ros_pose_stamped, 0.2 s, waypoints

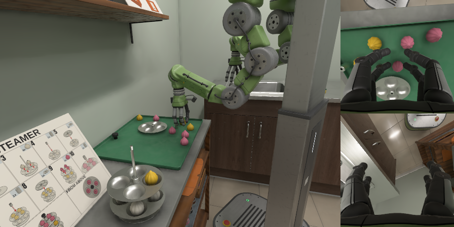R 410 -342 212, 0 0 -100, 0 100 0, 126, tips 18 -74 147, 18 74 147, -18 74 147, -18 -74 147. L 369 243 77, -7 -1 -100, -38 92 1, 29, tips 18 22 146, 18 -23 146, -18 -22 146, -18 22 146. Base. Camera -345 974 490, 70 -63 -33, -69 -73 -5
right_pose: {position: {x: 0.4099, y: -0.3422, z: 0.2116}, orientation: {x: 0.000, y: -1.000, z: 0.000, w: 0.001}}
right_gripper: {position: 0.1261}
right_thumb: {thumb_x: 0.0184, thumb_y: -0.0738, thumb_z: 0.1467}
right_index: {index_x: 0.0184, index_y: 0.0737, index_z: 0.1467}
right_middle: {middle_x: -0.0184, middle_y: 0.0737, middle_z: 0.1467}
right_ring: {ring_x: -0.0184, ring_y: -0.0736, ring_z: 0.1467}
left_pose: {position: {x: 0.3689, y: 0.2433, z: 0.0769}, orientation: {x: 0.196, y: -0.980, z: 0.000, w: 0.034}}
left_gripper: {position: 0.0286}
left_thumb: {thumb_x: 0.0181, thumb_y: 0.0220, thumb_z: 0.1460}
left_index: {index_x: 0.0184, index_y: -0.0226, index_z: 0.1461}
left_middle: {middle_x: -0.0184, middle_y: -0.0222, middle_z: 0.1464}
left_ring: {ring_x: -0.0184, ring_y: 0.0222, ring_z: 0.1462}
base: {forward: 0.0000, left: 0.0000, turn_left: 0.000}

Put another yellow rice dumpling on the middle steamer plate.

right_pose: {position: {x: 0.4097, y: -0.3423, z: 0.2116}, orientation: {x: 0.000, y: -1.000, z: 0.000, w: 0.000}}
left_pose: {position: {x: 0.3732, y: 0.1912, z: 0.0771}, orientation: {x: 0.160, y: -0.987, z: 0.003, w: 0.012}}
left_gripper: {position: 0.0287}
left_thumb: {thumb_x: 0.0181, thumb_y: 0.0221, thumb_z: 0.1460}
left_index: {index_x: 0.0184, index_y: -0.0227, index_z: 0.1461}
left_middle: {middle_x: -0.0184, middle_y: -0.0219, middle_z: 0.1463}
left_ring: {ring_x: -0.0184, ring_y: 0.0220, ring_z: 0.1461}
base: {forward: -0.0001, left: 0.0001, turn_left: 0.000}
